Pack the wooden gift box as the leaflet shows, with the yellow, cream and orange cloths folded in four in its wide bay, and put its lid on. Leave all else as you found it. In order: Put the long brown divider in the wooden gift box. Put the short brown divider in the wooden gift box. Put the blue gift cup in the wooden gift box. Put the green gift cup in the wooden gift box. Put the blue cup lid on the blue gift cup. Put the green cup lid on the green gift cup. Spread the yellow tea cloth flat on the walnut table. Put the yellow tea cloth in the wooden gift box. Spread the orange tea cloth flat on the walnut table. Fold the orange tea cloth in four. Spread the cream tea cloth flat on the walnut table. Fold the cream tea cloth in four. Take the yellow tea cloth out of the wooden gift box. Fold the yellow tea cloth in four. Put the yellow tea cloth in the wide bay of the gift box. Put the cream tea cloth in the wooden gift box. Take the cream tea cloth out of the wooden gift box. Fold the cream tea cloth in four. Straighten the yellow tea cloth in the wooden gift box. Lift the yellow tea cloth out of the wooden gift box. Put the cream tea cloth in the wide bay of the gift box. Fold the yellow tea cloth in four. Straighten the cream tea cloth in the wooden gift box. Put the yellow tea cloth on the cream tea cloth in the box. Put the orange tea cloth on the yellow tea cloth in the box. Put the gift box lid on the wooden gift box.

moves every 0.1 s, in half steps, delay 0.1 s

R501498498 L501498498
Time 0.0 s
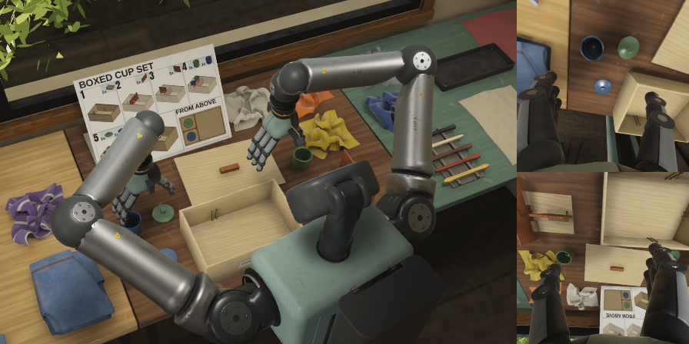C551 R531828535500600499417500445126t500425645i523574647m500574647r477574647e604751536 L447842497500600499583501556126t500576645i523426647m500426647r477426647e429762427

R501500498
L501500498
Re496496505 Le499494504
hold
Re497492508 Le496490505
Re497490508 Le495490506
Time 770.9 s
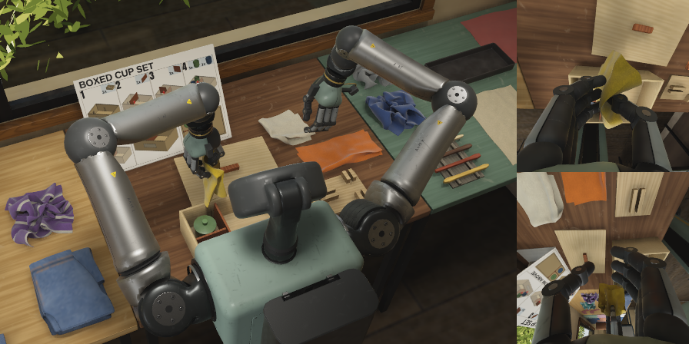C551 R556826560473595487543500410024t500478645i523520646m500520646r477520647e626757514 L487831520506600503589493545001t500511643i523495645m500492647r477497645e435743462

R540488511504500495500 L567492499504502495500
R541490509502500494500 L568492498
R539490508 L568494498502500494500
R538490510501500496500 L568498498502500494500
R539492508502500494500 L567502496504502495500
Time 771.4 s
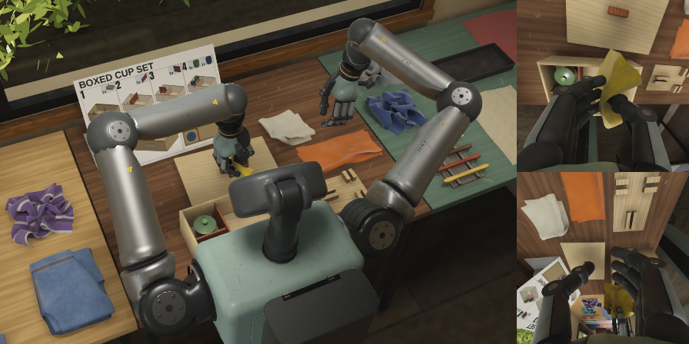C551 R568823564476596489543500410024t500478645i523520646m500520646r477520647e627755511 L506830520510599504589489544001t500511643i523495645m500492647r477497645e444744467

R539492508504500495500 L568504495504502495500
R532494508 L568506495502500494500
R518498504502500497500 L568506495
R506498499 L562506496502500497500
R500498497 L538504497502500497500
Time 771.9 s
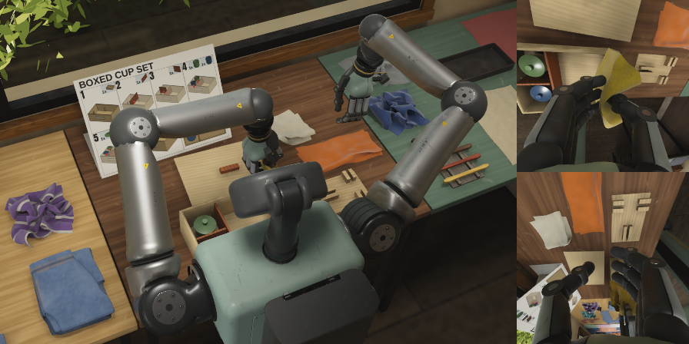C551 R576823566479597491543501410024t500478645i523520646m500520646r477520647e628753509 L525832519513599506589485543001t500511643i523495645m500492647r477497645e455746472

hold
L498498496
hold
hold
L500498497
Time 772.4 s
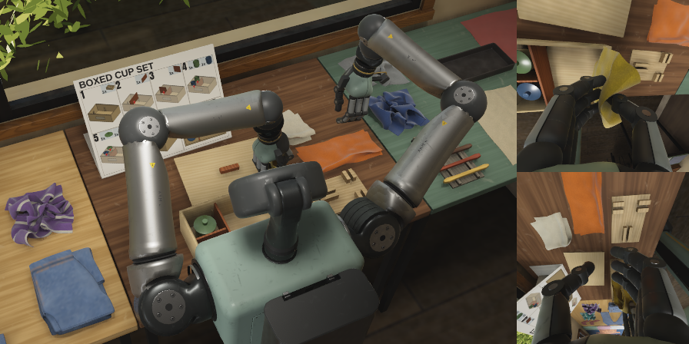C551 R576823566480597491543501410024t500478645i523520646m500520646r477520647e628752509 L528832519515599507589484543001t500511643i523495645m500492647r477497645e456747473

hold
hold
hold
hold
hold
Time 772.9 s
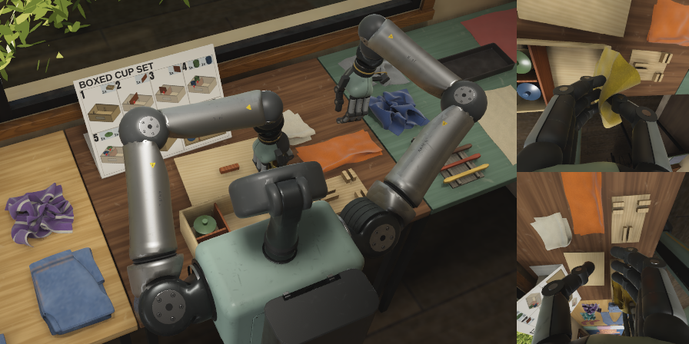C551 R576823566480597491543501410024t500478645i523520646m500520646r477520647e628752509 L528832519515599507589484543001t500511643i523495645m500492647r477497645e456747473

hold
hold
hold
hold
hold
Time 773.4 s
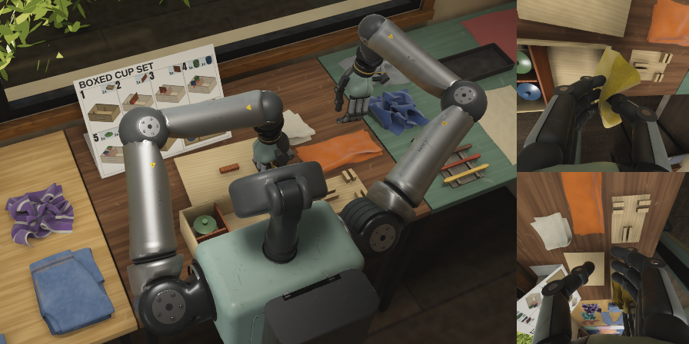C551 R576823566480597491543501410024t500478645i523520646m500520646r477520647e628752509 L528832519515599507589484543001t500511643i523495645m500492647r477497645e456747473

hold
hold
hold
L505498497
L511500496
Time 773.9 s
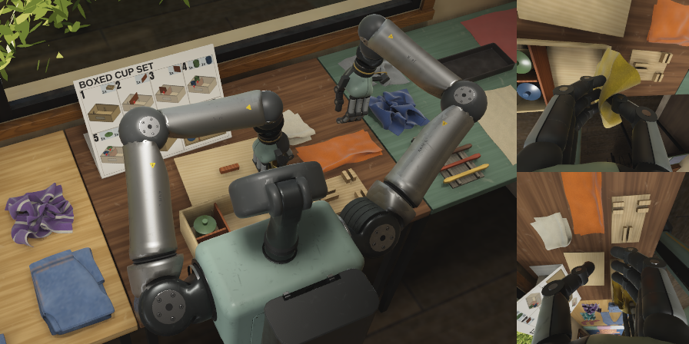C551 R576823566480597491543501410024t500478645i523520646m500520646r477520647e628752509 L528832519515599507589484543001t500511643i523495645m500492647r477497645e456747473

L518500496501500498500
L522500497
L530500498501500498500
L535500497502500497500
L539502495
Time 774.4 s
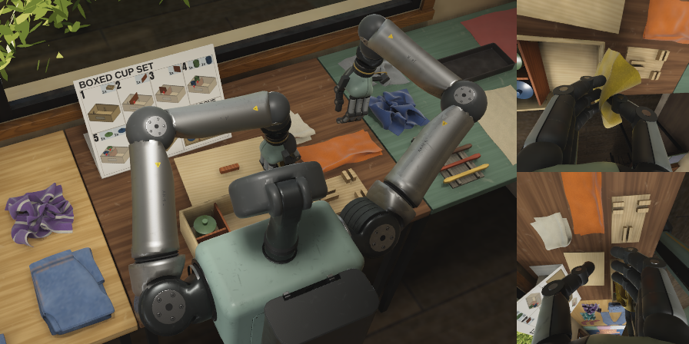C551 R576823566480597491543501410024t500478645i523520646m500520646r477520647e628752509 L535832519516598507589483543001t500511643i523495645m500492647r477497645e461748474

L537500496502500497500
L537500496
L537502496
L532508495501500496500
L525512497
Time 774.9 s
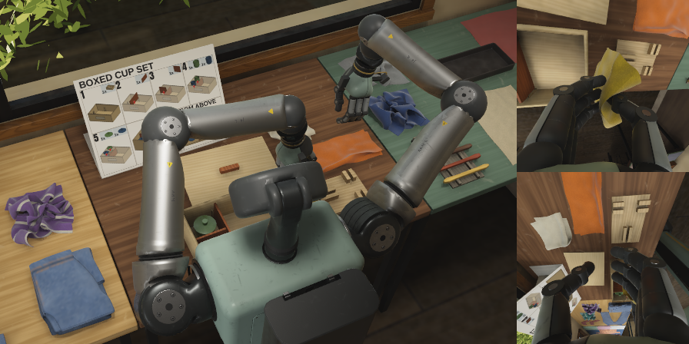C551 R576823566480597491543501410024t500478645i523520646m500520646r477520647e628752509 L546833519518598509588480543001t500511643i523495645m500492647r477497645e468749476

L515522497502500497500
L505530497502500497500
L501534496
L497534498502500497500
L494534495502500497500
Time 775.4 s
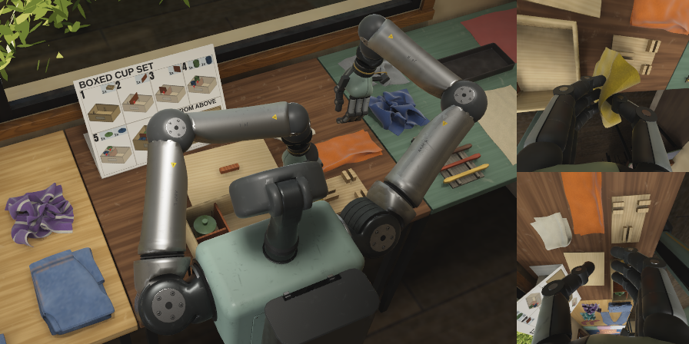C551 R576823566480597491543501410024t500478645i523520646m500520646r477520647e628752509 L549840519520597509588478543001t500511643i523495645m500492647r477497645e468753478

L489532491501500496500
L483530489502500494500
L477526487504500495500e468512502
L474524485504500495500e464510500
L472524483502500494500
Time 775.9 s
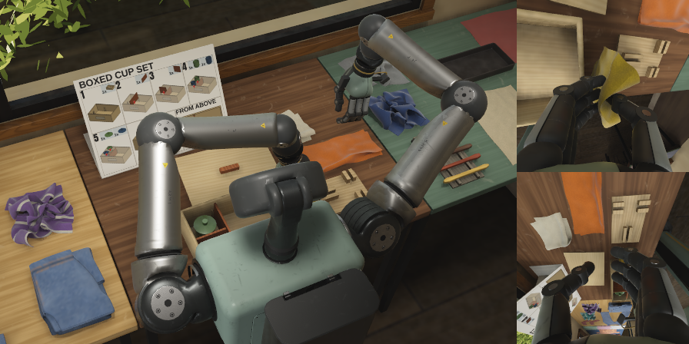C551 R576823566480597491543501410024t500478645i523520646m500520646r477520647e628753509 L545850517524596512587473542001t500511643i523495645m500492647r477497645e459759480

L471524485502498494500
L471524485
L472524483502500497500
L472522483
L470522484501500496500
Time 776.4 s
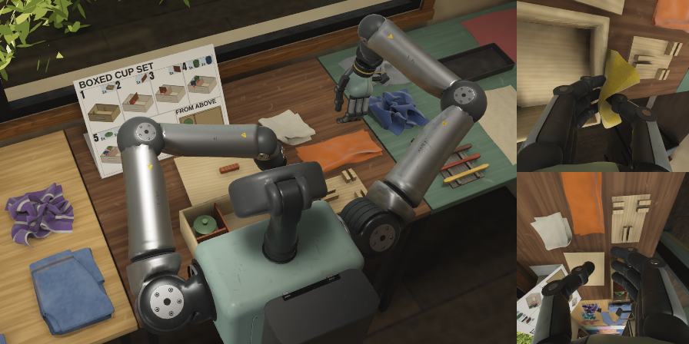C551 R576823566480597491543501410024t500478645i523520646m500520646r477520647e628753509 L537857513528595514585468542001t500511643i523495645m500492647r477497645e449763480

L471522485501500496500
L471524485
L474524485
L476528486501500498500
L476528486
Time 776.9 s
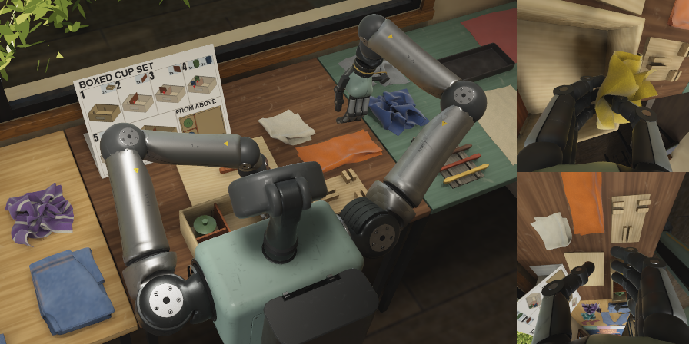C551 R576823566480597491543501410024t500478645i523520646m500520646r477520647e628753509 L530864510530594514585466541001t500511643i523495645m500492647r477497645e441768479

L476528486
L474528487
L476526486
L476524486
L476526486499500502500
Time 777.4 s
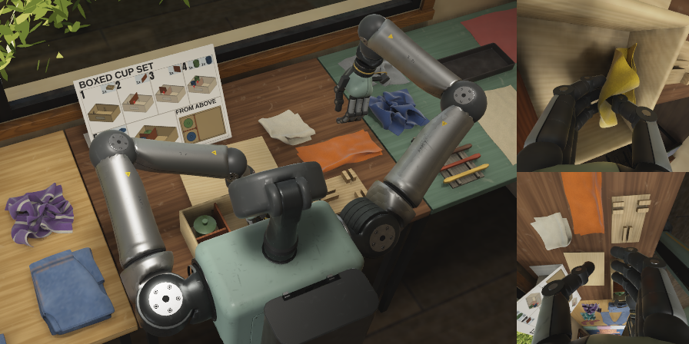C551 R576823566480597491543501410024t500478645i523520646m500520646r477520647e628753509 L523872507531594515584466541001t500511643i523496645m500492647r477497645e435773478

L477522487500500503500
L479518488499500504500
L483512489498500506500e504496501
L486508492498500506500
L491506493498500506500
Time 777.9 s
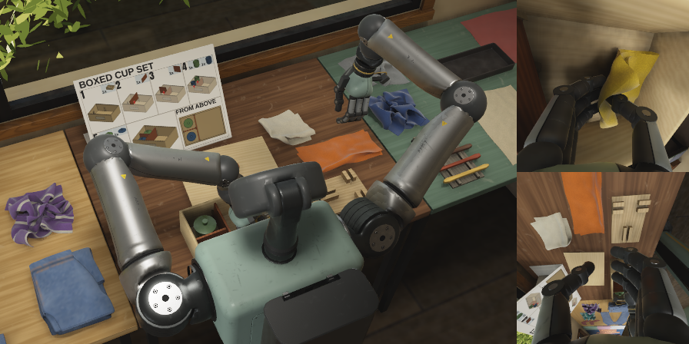C551 R576823566480597491543501410024t500478645i523520646m500520646r477520647e628753509 L518877504528595514586469542001t500511643i523496645m500492647r477497645e434773477

L492504494
L494500495498500503500
hold
hold
hold
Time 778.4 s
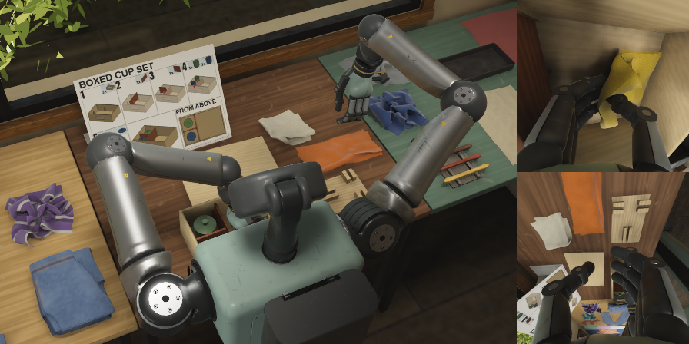C551 R576823566480597491543501410024t500478645i523520646m500520646r477520647e628753509 L516878503525596512586473542001t500511643i523496645m500492647r477497645e435773478

hold
Lt500497499i500500499m500503498r500499500
L498500499499500502500t500502500i500494501m500497499r500493501
L497500498499500504500t500508502i500488502m500491500r500487502
L498498496498500506500t500510502i500486502m500489501r500486502
L498498496498500506500m500491501
L498498496497500508500
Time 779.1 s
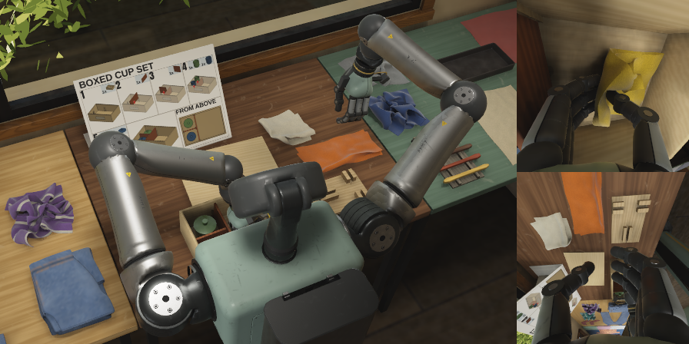C551 R576823566480597491543501410024t500478645i523520646m500520646r477520647e628753509 L516878503521597510587476543015t500517644i523484647m500484647r477485647e437772479

L498498496497500508500
L498498496497500508500
L497498498497500508500
L497498498497500508500
L498498496497500508500
